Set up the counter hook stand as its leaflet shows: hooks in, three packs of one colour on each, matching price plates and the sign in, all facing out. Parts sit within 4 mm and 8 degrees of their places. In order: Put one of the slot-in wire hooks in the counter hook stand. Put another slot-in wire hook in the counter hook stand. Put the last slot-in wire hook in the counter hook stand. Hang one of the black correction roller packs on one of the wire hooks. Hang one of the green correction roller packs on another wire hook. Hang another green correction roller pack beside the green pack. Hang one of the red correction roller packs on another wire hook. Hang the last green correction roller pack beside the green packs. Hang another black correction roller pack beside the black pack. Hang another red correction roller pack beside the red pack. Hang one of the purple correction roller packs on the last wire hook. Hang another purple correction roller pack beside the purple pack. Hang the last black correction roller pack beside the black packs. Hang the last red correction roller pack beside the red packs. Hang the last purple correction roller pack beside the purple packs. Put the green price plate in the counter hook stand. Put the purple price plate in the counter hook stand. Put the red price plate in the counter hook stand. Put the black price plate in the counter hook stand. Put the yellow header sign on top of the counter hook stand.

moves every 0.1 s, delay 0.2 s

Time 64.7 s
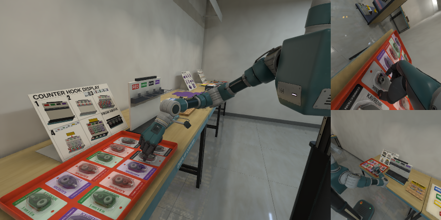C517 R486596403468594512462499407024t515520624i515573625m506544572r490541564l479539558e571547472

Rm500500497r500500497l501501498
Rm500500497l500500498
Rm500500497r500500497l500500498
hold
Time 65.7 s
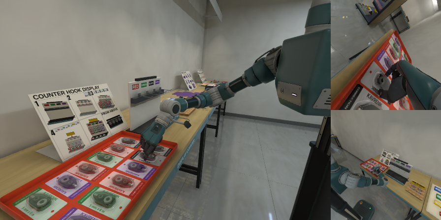C517 R486595403469594512462499407023t515520624i515573625m507544563r490541557l478541552e571545472

R504469506497508501500
R508473512495516502500r499501499
R512478519494524503500
R515480524492530504500
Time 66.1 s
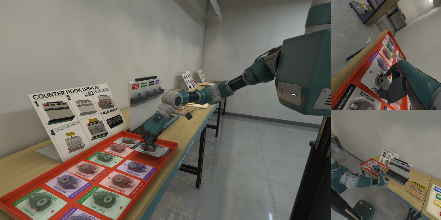C517 R487584406469594512452495413024t515520624i515572625m507545562r490542556l478542551e573543476

R516479528490534505500
R517480530488536506500
R517481532487536507500
R517482534485534507500
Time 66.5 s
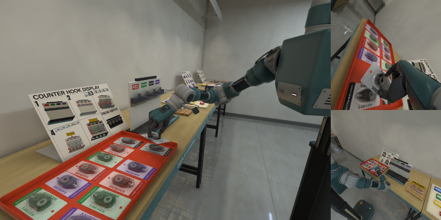C517 R493576417469594512419480445024t515520624i515572625m507545562r490543556l478542551e586547481

R516483536483533508500
R516486537481532509500
R515488537480531511500t500520495
R515489539479530512500
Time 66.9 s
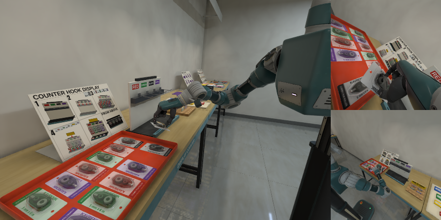C517 R499569432464593504407464494024t515520624i515572625m507545562r490543556l478542551e601552483

R515490539479529513500
R515491540479528514500
R515492540479528515500
R515494542480528516500
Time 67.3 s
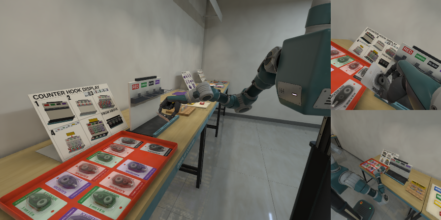C517 R503564448448585494421455543023t514520624i515573625m507545562r490543556l478542551e617558480

R515495543482528518500e528523467
R515497543483527519500
R515498543483527520500
R514500543484527521500
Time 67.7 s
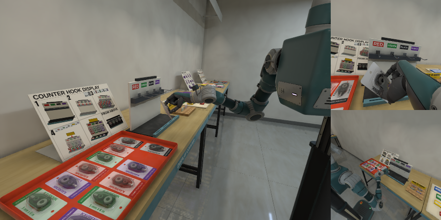C517 R508560466427569496456458579023t514520624i515573625m507545562r490543556l478542551e629567468

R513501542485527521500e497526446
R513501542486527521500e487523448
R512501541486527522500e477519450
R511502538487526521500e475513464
